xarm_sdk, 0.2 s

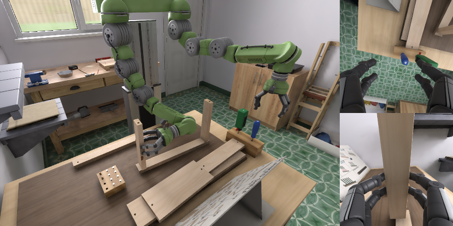R 463 -298 174, -10 -99 -11, -100 10 0, 40, tips 19 -26 145, 18 30 146, -18 30 146, -18 -27 146. L 704 256 289, 1 0 -100, -98 -21 -1, 89, tips 18 52 147, 18 -52 147, -18 -52 147, -18 52 147. Base. Camera 1023 -526 700, -71 48 -52, 57 82 -1
right.set_servo_cartesian([463.0, -297.7, 173.8, -177.5, -83.8, -98.0])
right.set_gripper_position(273)
right.move_thumb(18.8, -26.4, 145.4)
right.move_index(18.4, 30.1, 145.6)
right.move_middle(-18.4, 30.0, 145.8)
right.move_ring(-18.4, -26.5, 145.6)
left.set_servo_cartesian([704.0, 255.7, 288.9, -179.7, 0.0, -78.2])
left.set_gripper_position(597)
left.move_thumb(18.4, 52.4, 146.9)
left.move_index(18.4, -52.1, 146.7)
left.move_middle(-18.4, -52.4, 146.8)
left.move_ring(-18.4, 52.2, 146.7)
base.move(0.0, 0.0, 0.0)

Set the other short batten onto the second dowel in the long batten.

right.set_servo_cartesian([460.9, -299.3, 165.2, -182.5, -83.0, -93.0])
right.set_gripper_position(174)
right.move_thumb(18.3, 16.4, 121.2)
right.move_index(18.4, -27.4, 108.1)
right.move_middle(-18.4, -28.7, 106.5)
right.move_ring(-18.4, 29.4, 107.2)
left.set_servo_cartesian([705.5, 254.6, 288.7, -179.7, 0.1, -78.2])
left.set_gripper_position(600)
left.move_thumb(18.4, 52.6, 146.9)
left.move_index(18.4, -52.5, 146.7)
left.move_middle(-18.4, -52.0, 146.6)
left.move_ring(-18.4, 52.5, 146.7)
base.move(0.0, 0.1, 0.0)
